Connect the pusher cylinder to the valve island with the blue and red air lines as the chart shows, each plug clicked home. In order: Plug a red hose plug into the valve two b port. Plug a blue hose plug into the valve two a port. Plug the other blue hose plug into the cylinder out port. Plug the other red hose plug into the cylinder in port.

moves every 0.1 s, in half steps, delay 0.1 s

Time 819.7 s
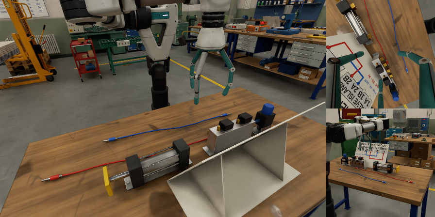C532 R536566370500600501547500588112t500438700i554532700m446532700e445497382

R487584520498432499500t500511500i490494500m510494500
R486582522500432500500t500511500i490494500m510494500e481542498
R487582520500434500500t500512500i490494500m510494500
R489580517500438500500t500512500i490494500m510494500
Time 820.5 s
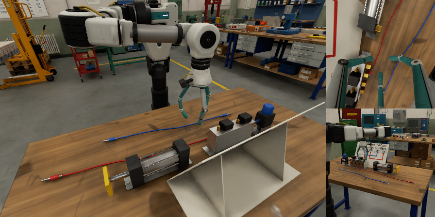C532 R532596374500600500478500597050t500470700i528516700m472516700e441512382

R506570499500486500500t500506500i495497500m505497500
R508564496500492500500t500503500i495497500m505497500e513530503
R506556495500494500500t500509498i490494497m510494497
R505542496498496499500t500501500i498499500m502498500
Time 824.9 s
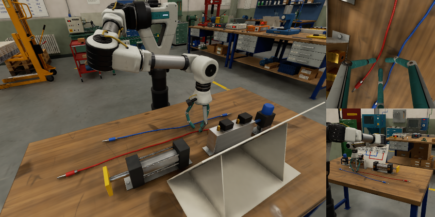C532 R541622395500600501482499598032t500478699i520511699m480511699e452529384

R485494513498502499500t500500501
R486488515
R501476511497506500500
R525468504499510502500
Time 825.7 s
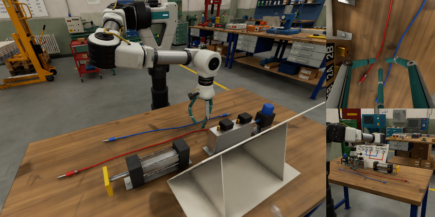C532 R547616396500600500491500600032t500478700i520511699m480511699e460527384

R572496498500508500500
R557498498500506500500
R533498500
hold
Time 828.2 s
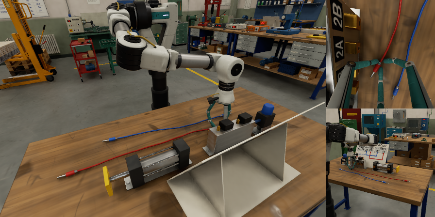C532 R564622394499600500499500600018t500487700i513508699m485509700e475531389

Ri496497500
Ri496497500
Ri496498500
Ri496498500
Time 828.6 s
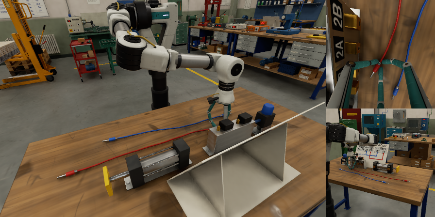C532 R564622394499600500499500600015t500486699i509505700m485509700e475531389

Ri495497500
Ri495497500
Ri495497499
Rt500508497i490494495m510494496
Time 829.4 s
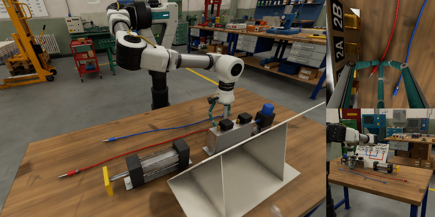C532 R564622394499600500499500600000t500489698i502503698m496503695e475531389

Rt500529487i463477476m528482484
hold
hold
R500492503
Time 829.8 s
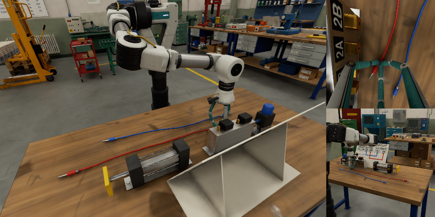C532 R564622394499600500499500600000t500488698i502502699m496503695e475531389

R500482503500502500500
R496468502500508500500
R490454503500514500500
R479450504500526500500
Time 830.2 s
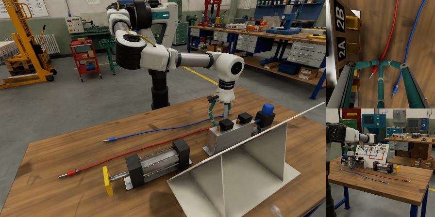C532 R564619394500600500502500600000t500488698i502502699m496503695e474529388

R471450505500538500500
R462462506500550500500
R458474506500556500500
R454486505500560500500
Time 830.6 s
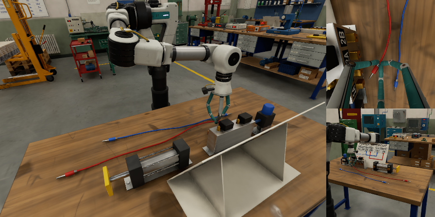C532 R559611395500600500525500597000t500488698i502502699m497503695e467527386

R454490505500562500500e450502492
R452492506500564500500
R452492506500564500500
R452492506500564503500
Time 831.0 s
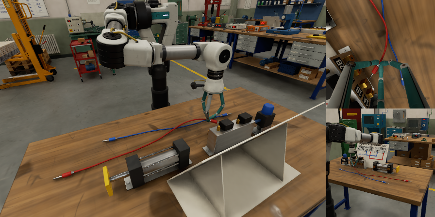C532 R550610395501600500559500581000t500488698i502502699m497503695e458528384

R454492505500562503500
R459494501502558501500
R467496497500550500500
R477498490500538500500
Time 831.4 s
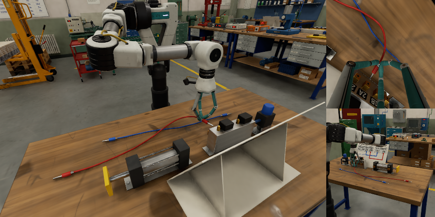C532 R542609395500600500584500554000t500489698i502502699m497503695e451530384

R489500484499524502500
R499502484500512500500
R504502488
R505500494500502500500
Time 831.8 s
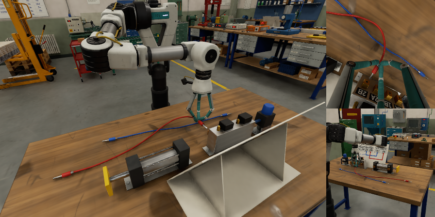C532 R540609392500600500591500541000t500489698i502502699m497503695e449530384

R503498500
hold
hold
R503498500
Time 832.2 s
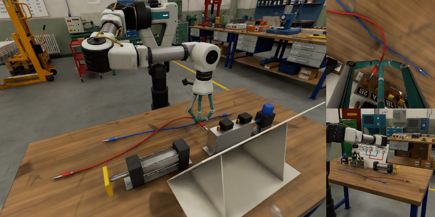C532 R540609392500600500591500541000t500489698i502502699m497503695e449530384

R505498494500498500500
R508498486
R509498482
R508498483
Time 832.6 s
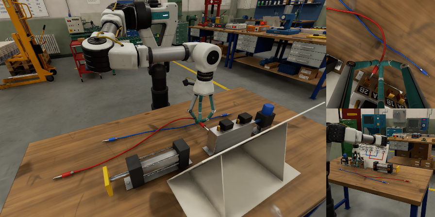C532 R541609389500600500591500541000t500489698i502502699m497503695e450530384

R505498486
R503498492
hold
hold
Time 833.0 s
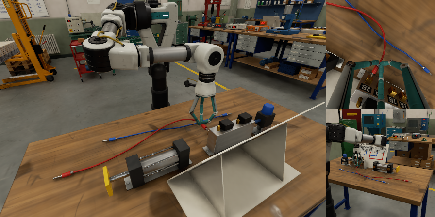C532 R542609387500600500591500541000t500489698i502502699m497503695e451530384

hold
R504498498
R505498494
R509498489
R509496485
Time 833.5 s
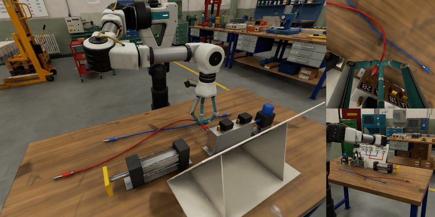C532 R543609386500600500591500542000t500489698i502502699m497503695e451530384

R511496479t500532486i461476474m530481482
R512496474497500500500t500536483i456474469m535478478
R513498473t500540479i452471463m539476473e508490499
R515496471t500542478i450470461m541474471
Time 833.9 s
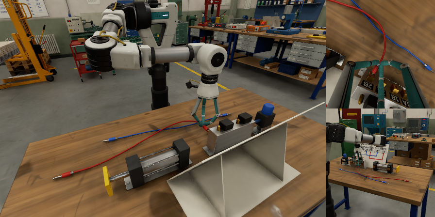C532 R544610384499600501591500542000t500489698i503503699m498504695e453530384

R514494468
R514496468
hold
R507494485497500498500
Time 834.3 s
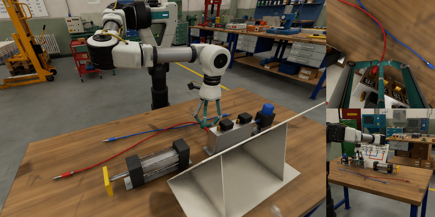C532 R545610382499600501591501542000t500489698i503503699m498504695e455529384

hold
hold
R504494491
R502494497
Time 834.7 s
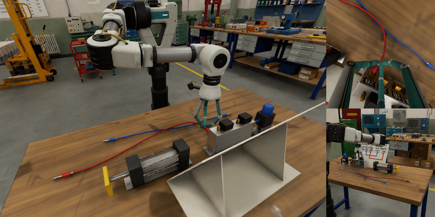C532 R545610382499600501591500542000t500489698i503503699m498504695e454529384

R499494504
R498494509
R497494510
hold
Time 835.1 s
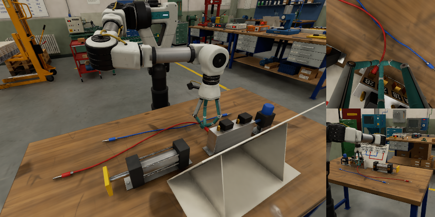C532 R545609382500600500591500542000t500489698i502502699m498504695e453529384

Ri450470461
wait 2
R501496506t500537481i455473466m536477475
Rt500519492i477486485m517488491
Rt500497500i506502498m492502502
R499494504t500489502i517509501m483508505
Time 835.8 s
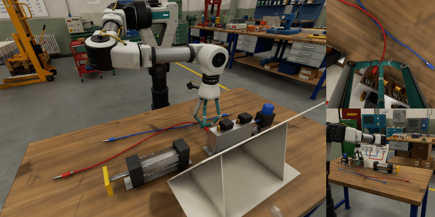C532 R544609382500600499591500542001t500489698i503503698m497504695e453529384

R500490507t500487502i519510501m481508505
R500482507t500491502i514507502
R501472508500498500500t500498500i503502501m496502501
R503460512500496500500t500501500i499499500m501500500
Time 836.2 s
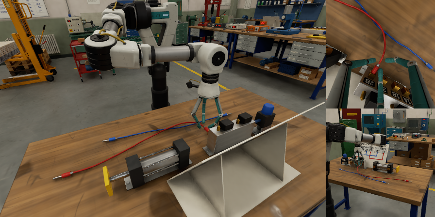C532 R544608383500600499591500542036t500476700i521512699m478512700e452528384

R510454520500486500500
R518454529500476500500
R531464542500460500500
R542474550502450501500
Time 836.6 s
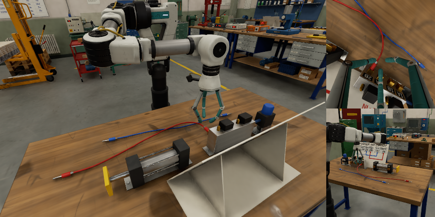C532 R546600386501600499586500551033t500477700i520511699m480512700e455524383

R549484555500442503500
R552490557499438502500e555486504
R551494559500434500500
R549496558500434500500
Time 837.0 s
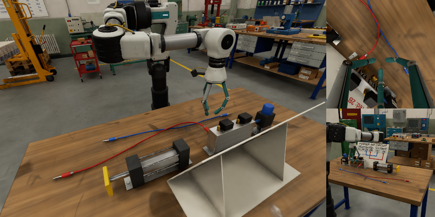C532 R554598395500600499564500577033t500477700i520511699m480512700e464522384

R545500552500434500500
R542506547500434500500
R537512541500434500500
R534516538501436498500
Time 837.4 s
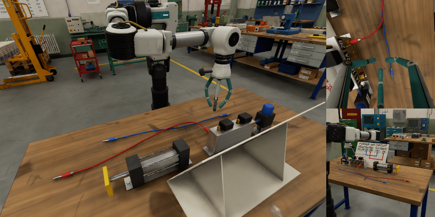C532 R562598404500600500528500596033t500477700i520511699m480512700e473522386

R532520537501436498500
R534522538500438500500
R536526538498446499500
R541532542498456499500
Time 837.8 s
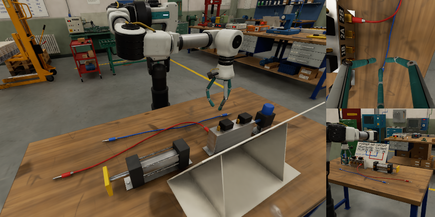C532 R567602410500600500490500599033t500477700i520511699m480512700e479523388

R542536540500472500500
R540538536500482500500
R534530528
R524522521
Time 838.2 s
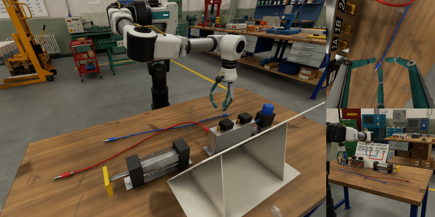C532 R574608416500600500473500596033t500477700i520511699m480512700e487527392

hold
R505504506
hold
hold
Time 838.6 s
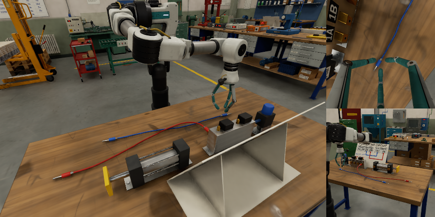C532 R576611418500600500472500596033t500477700i520511699m480512700e488528393

hold
R500504503
R501512506
R501526508e505508504
R500536510500502500500
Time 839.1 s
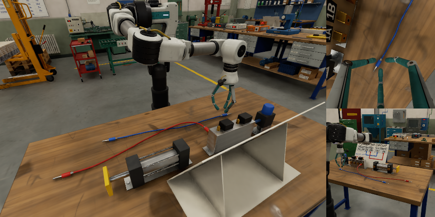C532 R576613419500600500472500596033t500477700i520511699m480512700e489529393

R500544510
R500544510
R501536506
R502524504
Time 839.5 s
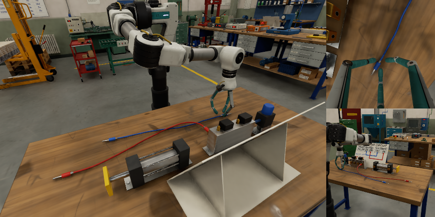C532 R576620420500600500473500596033t500477700i520511699m480512700e489532394

R500514503
hold
hold
hold
Rt500505500i496498500m505497500
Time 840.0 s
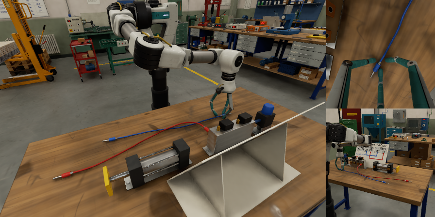C532 R576622420500600500473500596033t500477700i520511699m480512700e489533395

hold
Rt500506500i496498500m505497500
Rt500505500i496498500m505497500
Rt500505500i496498500m505497500
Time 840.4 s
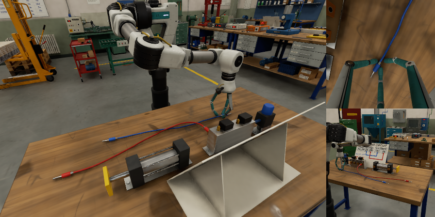C532 R576622420501600500473500596021t500484700i515509699m485508700e489533395

Rt500501500m501500500
Ri496498500
Ri496498500
Ri496498500
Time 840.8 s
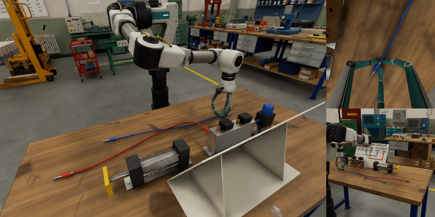C532 R576622420501600500473500596016t500485700i510506699m486509700e489533395

Ri496498500
Ri496498500
Ri496497500
Ri496497500
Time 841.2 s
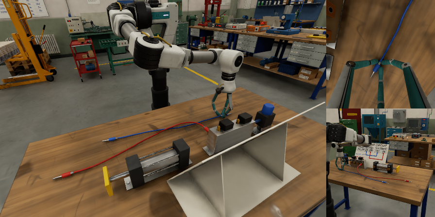C532 R576622420501600500473500596013t500484700i506504700m486509700e489533395

Rt500509497i491494496m511493496
Rt500527489i471483483m532481484
Rt500541479i455473467m547472470
Rt500544476i452470462m546472467
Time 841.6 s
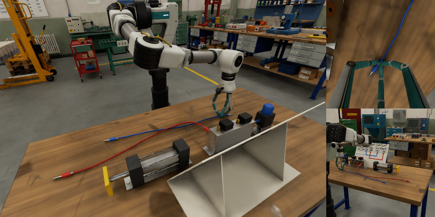C532 R576622420500600500473500596001t500489698i503503698m497503696e489533395

Rt500536482i458474470m536478476
Rt500530487i465478477m529482483
hold
hold
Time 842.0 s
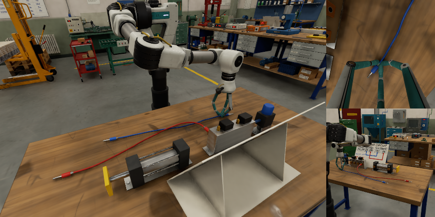C532 R576622420500600500473500596000t500489698i503503698m497503695e489533395

R500490503
R500482503499502502500
R498462499499506502500
R492446497500512500500
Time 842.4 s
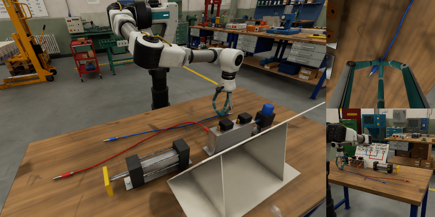C532 R576620420500600500474500597001t500489698i503503698m497503695e489532394

R484434491500522500500i464478477
R477432485500532500500
R469446478500544500500
R461462475500554500500
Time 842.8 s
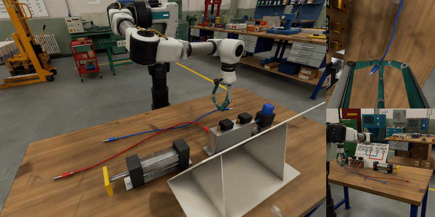C532 R572609417501600500491500600001t500489698i503503698m497503695e484527391

R456478472500560503500
R453484469500566503500
R452490468500568503500e449500484
R452492468500568500500e447500484
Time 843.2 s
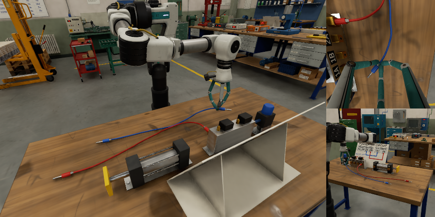C532 R564606411500600500529500596001t500489698i503503698m497503695e476528388

R451492465500568500500
R453494466499568502500
R453494466500568503500
R456496469500564503500
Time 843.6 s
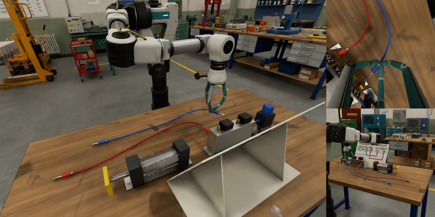C532 R556605405500600500565500576001t500489698i503503698m497503695e466528386

R464502468500554500500
R473510469500544500500
R486518472499528502500
R498522476499516502500
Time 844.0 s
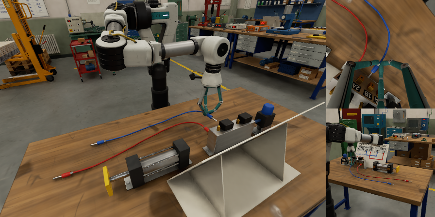C532 R550606399500600500584500554001t500489698i503503699m497503695e460530385

R505520484
R506514489
hold
R503502500
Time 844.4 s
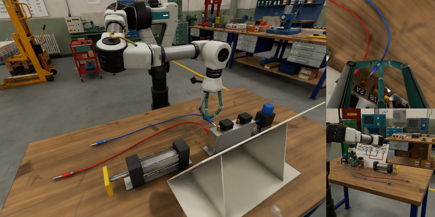C532 R551609396499600500586501552001t500489698i503503699m497503695e460531386

hold
hold
hold
R501498498
R505500494500500497500
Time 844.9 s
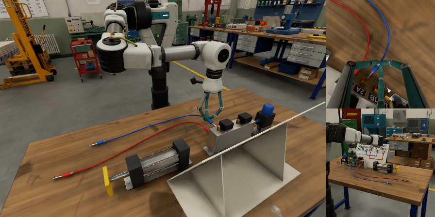C532 R551610396499600500586501552001t500489698i503503698m497503695e460532386

R508502486
R509502482500498497500
R509500482
R508498486
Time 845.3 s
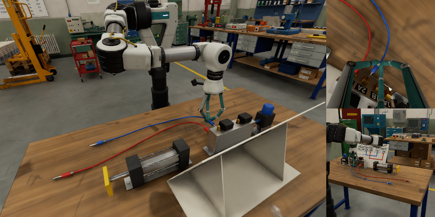C532 R552610393501600500585499552001t500489698i503503698m497503695e460532386

R505498494
hold
hold
hold
R504498498
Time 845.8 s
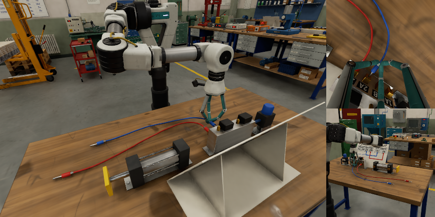C532 R553610392501600500585499553000t500489698i503503698m497503695e461532386

R505498494
R507498488
R509498484
R511496479t500533485i462477474m531480481
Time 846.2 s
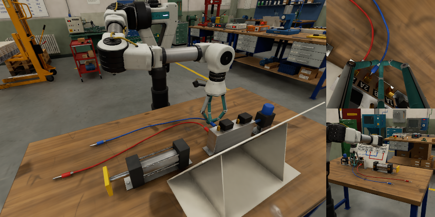C532 R553610390501600500585499553001t500489698i503503698m497504695e461532386

R513496473t500537482i457474470m536477477
R513498470t500540479i453471464m540475472
R513498470t500542478i451470462m542474470
R514498468
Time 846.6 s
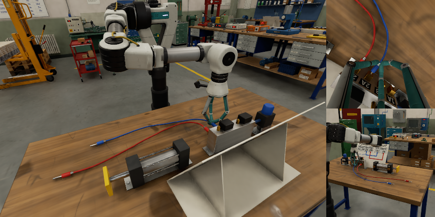C532 R554610388500600501585499553000t500489698i503503698m498504695e463531386

R516498467
hold
hold
hold
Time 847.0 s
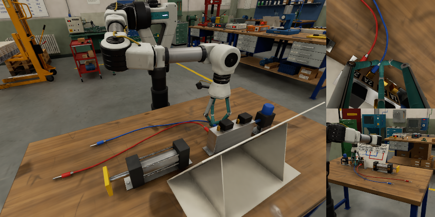C532 R555610386500600501585499553001t500489698i504503698m499504695e464531386

hold
R504498491
R501498498
R499498504
